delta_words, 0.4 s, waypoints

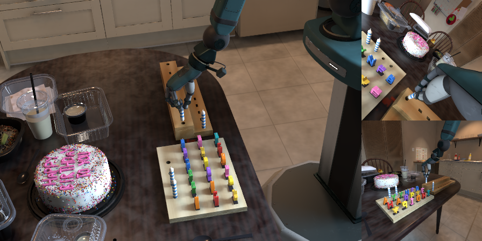R -47 892 1159, 0 100 0, -98 0 -21, 3, tips 15 37 125, 21 52 126, 4 58 126. Base. Camera 1016, -4 63 77, 100 6 0

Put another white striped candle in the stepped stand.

R right 2 down 3 near 1 tipaway 1 ccw 2 tipleft 1 close 3t500503500i500498499m500499500
